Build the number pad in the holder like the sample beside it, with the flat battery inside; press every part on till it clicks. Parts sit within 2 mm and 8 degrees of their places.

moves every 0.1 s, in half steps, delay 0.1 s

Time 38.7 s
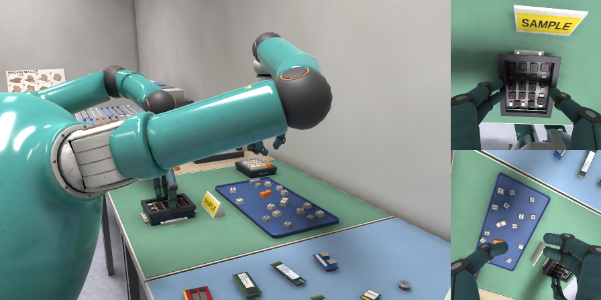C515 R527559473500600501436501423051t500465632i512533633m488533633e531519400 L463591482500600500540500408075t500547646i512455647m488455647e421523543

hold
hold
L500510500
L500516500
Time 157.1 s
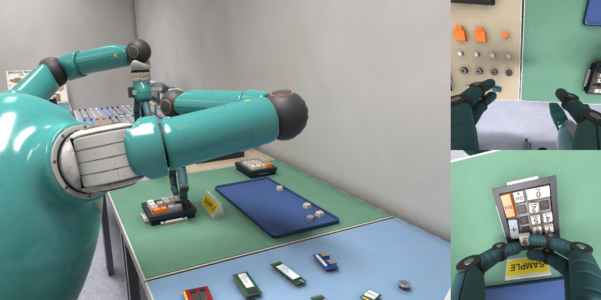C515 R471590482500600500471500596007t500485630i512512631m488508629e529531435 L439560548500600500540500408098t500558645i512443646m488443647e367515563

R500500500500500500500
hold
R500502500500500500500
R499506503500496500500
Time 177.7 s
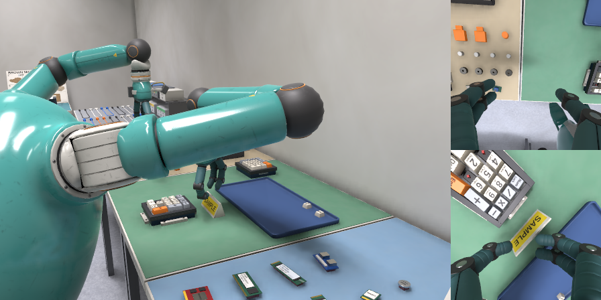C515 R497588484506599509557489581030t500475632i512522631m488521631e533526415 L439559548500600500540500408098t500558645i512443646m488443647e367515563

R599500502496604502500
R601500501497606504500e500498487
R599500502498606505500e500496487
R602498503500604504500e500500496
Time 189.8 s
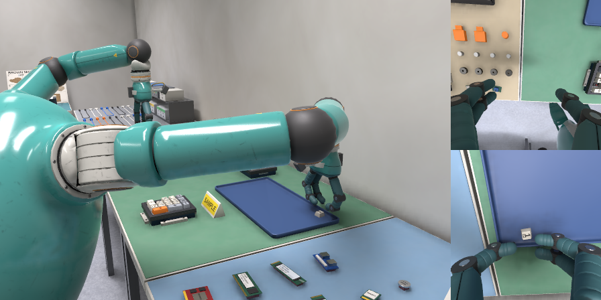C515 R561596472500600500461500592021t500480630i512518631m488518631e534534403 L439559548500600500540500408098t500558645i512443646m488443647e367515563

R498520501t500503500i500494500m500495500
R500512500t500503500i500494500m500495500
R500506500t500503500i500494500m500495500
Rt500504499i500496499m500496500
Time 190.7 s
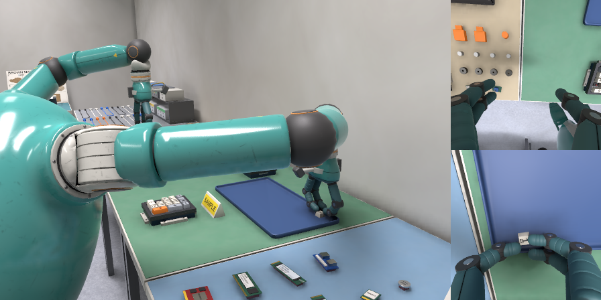C515 R560599473500600500461500592009t500484629i512511631m488511629e534535403 L439560548500600500540500408098t500558645i512443646m488443647e367515563

R475442504500520500500m500498500
R433448509500538500500t500503499i500495498
R396468512500550500500
R379486514500556500500e496482493
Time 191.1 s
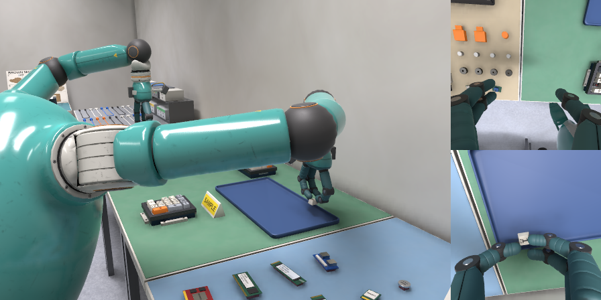C515 R550589474500600500482500598008t500484629i512511631m488509630e533531401 L439559548500600500540500408098t500558645i512443646m488443647e367515563

R376496515498556501500
R375500514498558501500
R376500515500558500500
R374500516501558502500
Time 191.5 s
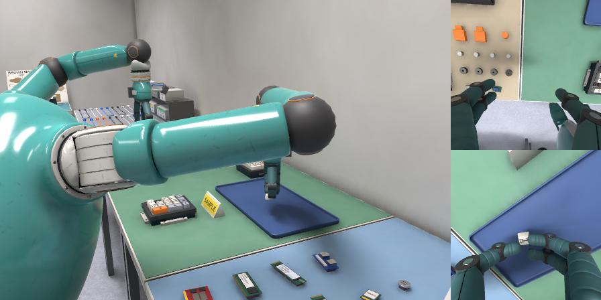C515 R523588477501600500524500597008t500484630i512511631m488509630e533529404 L439559548500600500540500408098t500558645i512443646m488443647e367515563

R374500516501558502500
R376500515500558500500e496492567
R375500514498558501500e492492578
R376500515499558503500e486494588
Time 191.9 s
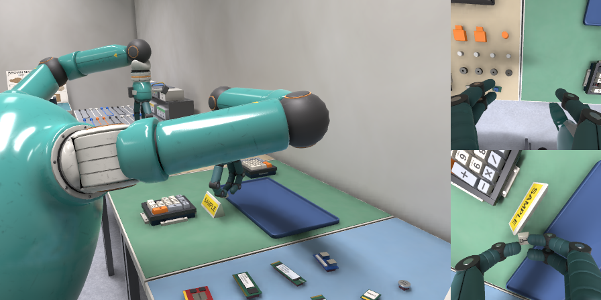C515 R495588480501600500562499578008t500484630i512511631m488509630e532528419 L439559548500600500540500408098t500558645i512443646m488443647e367515562

R377500514501558502500e478492594
R379500514500556500500
R388504514500552500500
R411508511500542500500
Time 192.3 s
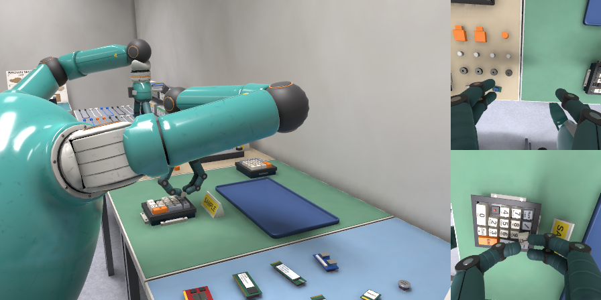C515 R468588483501600500589500546008t500484630i512511631m488509630e525526441 L439560548500600500540500408098t500558645i512443646m488443647e367515563

R443512506501530502500
R475508504
R494502501500504500500
hold
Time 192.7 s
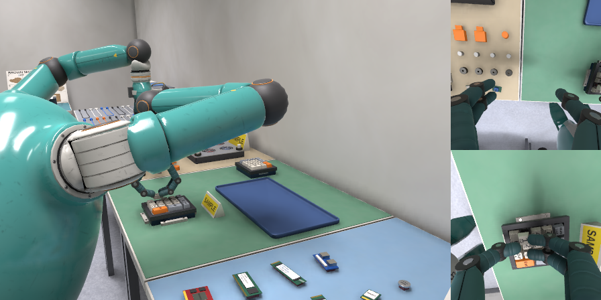C515 R457590485500600500595500530008t500484630i512511631m488509630e522527448 L439560548500600500540500408098t500558645i512443646m488443647e367515562

hold
R504504500
R505510502501502502500
R503512501
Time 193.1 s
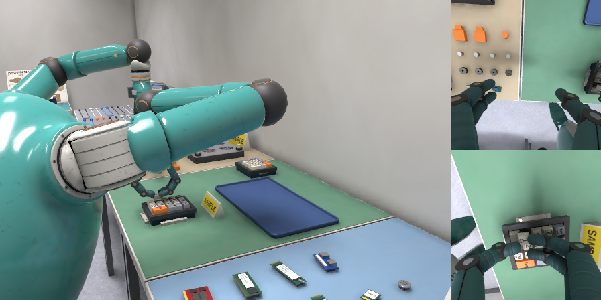C515 R457591485500600500596500529008t500484630i512511631m488509630e522527447 L439560548500600500540500408098t500558645i512443646m488443647e367515563

R500510500500500500500
R500506500
hold
hold
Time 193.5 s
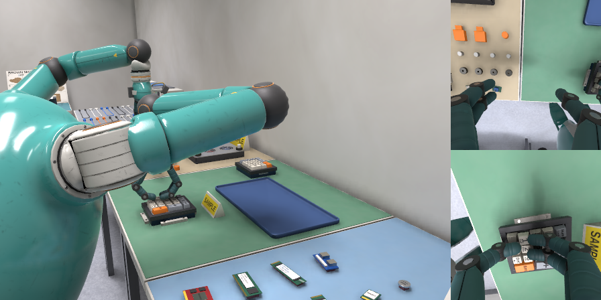C515 R458592485500600500596500529008t500484630i512511631m488509630e522528448 L439560548500600500540500408098t500558645i512443646m488443647e367515563

R500502500t500503499m500499500
R500504500t500501500i500498500m500499500
Rt500499500i500501500m500501500
Rt500498500i500503500m500503500
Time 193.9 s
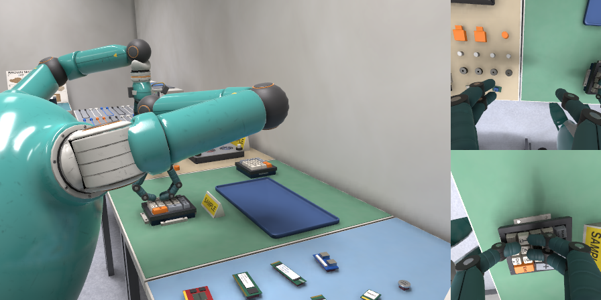C515 R458593485500600500596500529008t500484630i512510632m488508630e522529448 L439560548500600500540500408098t500558645i512443646m488443647e367515563

Rt500496500i500504500m500505500
Rt500495500i500505500m500505500
Rt500498500i500506500m500506501
Ri500504500m500505501
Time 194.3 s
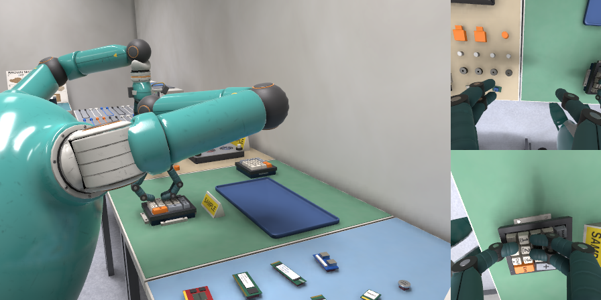C515 R458593485500600500596500529018t500480630i512515631m488514630e522529448 L439560548500600500540500408098t500558645i512443646m488443647e367515563

Rt500501500
R504494503501500493500i500501499
R506490508504500487500
R512492514506500481500
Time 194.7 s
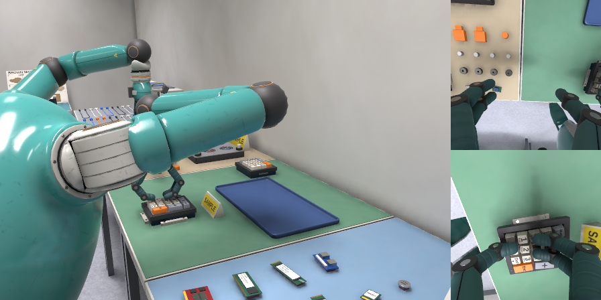C515 R458592486505600502596495529019t500481630i512518631m488517630e521527449 L439560548500600500540500408098t500558645i512443646m488443647e367515563

R515500517507500479500
R513514512504500485500
R506524504
R507528501
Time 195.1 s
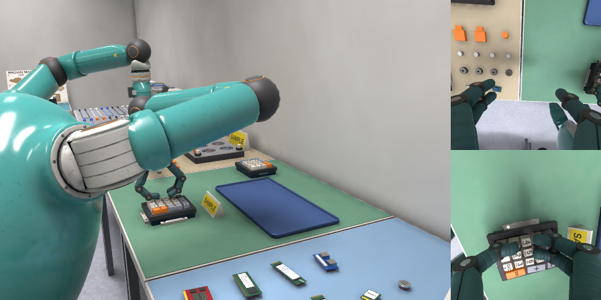C515 R461593488515599505594484529018t500482627i512518630m488517630e518526453 L439559548500600500540500408098t500558645i512443646m488443647e367515563

R507532501
Rt500498504
R509528500500500496500t500497505
Rt500497506
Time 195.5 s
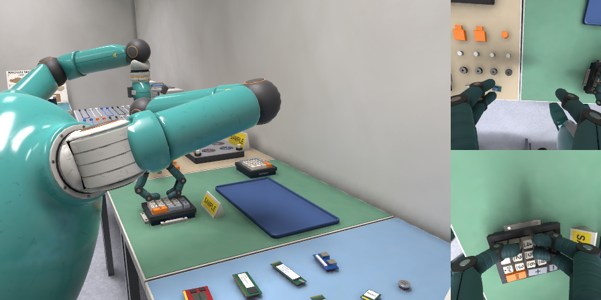C515 R460594488513599505595486529017t500483625i512518630m488517630e519527452 L438559548500600500540500408098t500558645i512443646m488443647e367515563

R509528500t500496507
R509522500t500491507i500504500m500505500
R509490500t500480507i500513500m500514500
R509452500t500471512i500520509m500521509e496458493
R508408498498500501500t500462515i500523516m500524516
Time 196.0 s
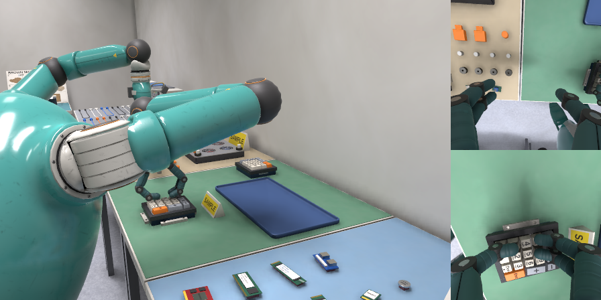C515 R462591488514599504595485529036t500472631i512525631m488525631e519523451 L439560548500600500540500408098t500558645i512443646m488443647e367515563

R513382491497500508500t500472512i500525514m500525514
R538388474496500513500t500479506i500527507m500527507
R563408461495500516500t500482502i500527502m500527502
R567434460496500515500t500486500
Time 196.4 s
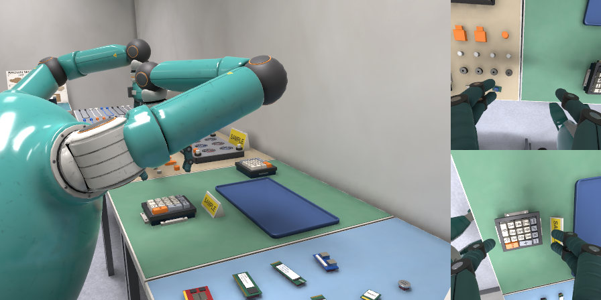C515 R468568484507600502595493529104t500437645i512557647m488558647e524514435 L439559548500600500540500408098t500558645i512443646m488443647e367515563

R555460466496500511500t500491500i500512499m500511499
R530482480
R508494494498500501500i500502500
R500500500m500501500
